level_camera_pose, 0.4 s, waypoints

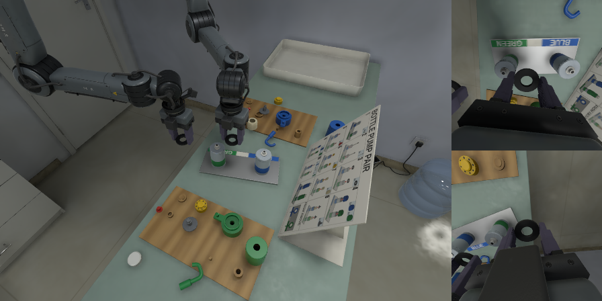R -173 569 554, 0 100 0, -92 0 38, 51. L 1 563 542, 0 100 0, 91 0 -41, 49. Base. Camera 724, -3 76 65, 100 4 0
R457642388500600500408500538051 L500641385500600500591500459049 B500500500

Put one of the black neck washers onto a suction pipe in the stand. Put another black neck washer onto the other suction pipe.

R457645389500600500408500538030 L499645380500600500591500459030
